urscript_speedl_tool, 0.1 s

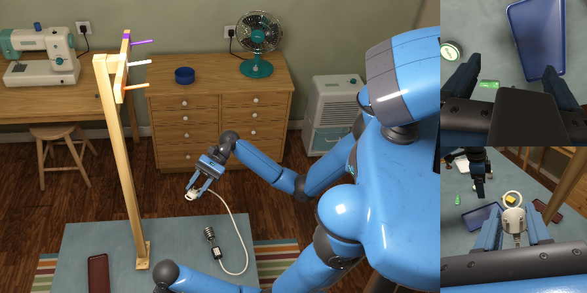R -83 1079 928, -54 34 -77, -84 -28 46, 35. L -147 1275 605, -1 100 0, 42 0 91, 94. Base. Camera 1402, 0 68 73, 100 0 0

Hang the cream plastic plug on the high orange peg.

speedl(in_tool([0.225, 0.074, -0.089, -0.45, 0.43, -0.02]), a=5) # right
rq_move(255) # right
speedl(in_tool([0.000, 0.000, 0.000, 0.00, 0.00, 0.00]), a=5) # left
rq_move(0) # left
set_base([0.000, 0.000, 0.00])
